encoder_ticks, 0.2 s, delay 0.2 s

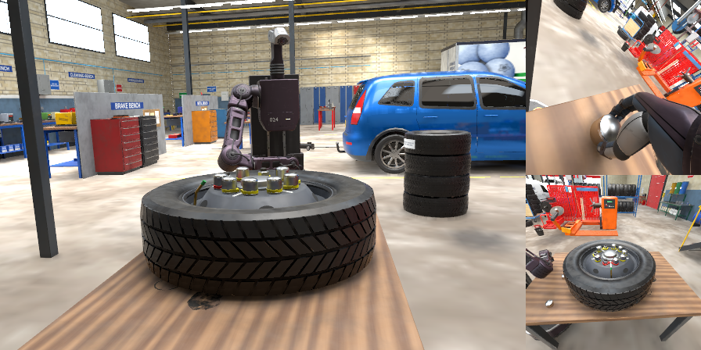R joints 37 18 -105 113 30 -50 3, 162 116 24, 0 0 -100, -21 98 0, 38, tips 13 14 104, 20 65 105, 5 64 105, -8 33 54, -18 33 49. Torso joints 696. Base. Camera 1972 -243 463, -98 8 -17, 9 100 -3
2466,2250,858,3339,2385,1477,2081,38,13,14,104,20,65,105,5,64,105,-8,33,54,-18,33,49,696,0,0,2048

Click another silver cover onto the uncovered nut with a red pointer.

2472,2253,863,3361,2388,1460,2088,22,14,26,102,20,57,104,5,58,104,-8,33,51,-17,33,45,696,0,0,2048
